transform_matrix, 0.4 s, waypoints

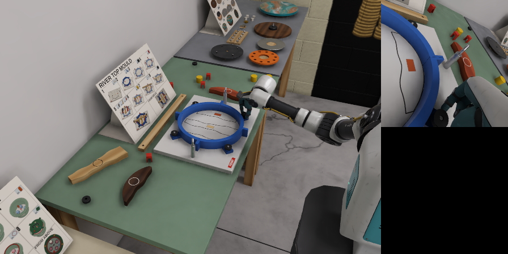R 479 -624 51, -1 0 -100, 71 -70 -1, 17, tips 17 24 125, 15 68 126, 7 45 69, -10 41 63, -21 40 56. Base. Camera 203 648 970, 31 -72 -61, -92 -39 -1
matrix: 0.702 0.712 -0.007 0.479 0.712 -0.702 0.003 -0.624 -0.003 -0.007 -1.000 0.051; gripper: 0.017; thumb: 0.017 0.024 0.125; index: 0.015 0.068 0.126; middle: 0.007 0.045 0.069; ring: -0.010 0.041 0.063; little: -0.021 0.040 0.056
base: 0.000 0.000 0.000

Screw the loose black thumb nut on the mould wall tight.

matrix: 0.703 0.712 -0.008 0.479 0.712 -0.703 0.003 -0.624 -0.004 -0.008 -1.000 0.051; gripper: 0.008; thumb: -0.004 0.031 0.124; index: 0.033 0.062 0.125
